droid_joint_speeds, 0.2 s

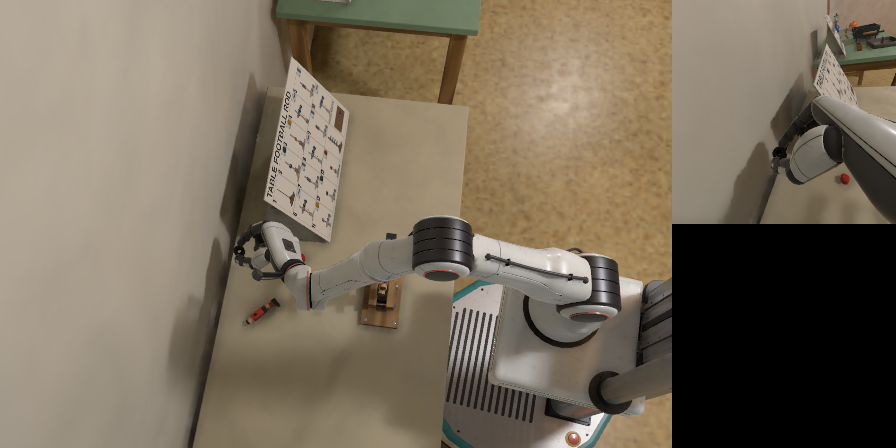R joints -10 52 96 85 -47 35, 828 -3 177, 72 10 -69, 16 -99 1, 11, tips 22 43 177, 23 86 178, 9 64 89, -14 60 80, -31 59 72. Torso joints 589. Base. Camera 403 455 1759, 12 -34 -93, -97 -25 -4

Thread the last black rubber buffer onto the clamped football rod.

[0.29, -0.73, 0.75, -1.39, 0.62, 0.21, 1.00, 0.000, 0.000, 0.000, 0.000, 0.000, 0.000, 0.000, 0.000, 0.000, 0.000, 0.000, 0.000, 0.000, 0.000, 0.000, 0.000, 0.000, 0.000, 0.00]
